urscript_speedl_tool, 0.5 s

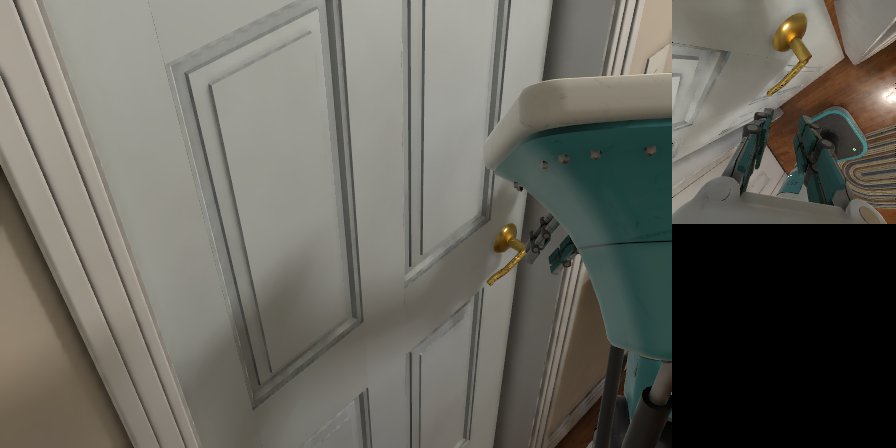R 307 976 952, -48 88 -7, 87 46 -17, 38. Camera 1996, -5 68 73, 100 7 0

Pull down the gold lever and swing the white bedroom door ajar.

speedl(in_tool([0.047, 0.003, 0.025, 0.35, 0.06, 0.61]), a=5)
rq_move(173)
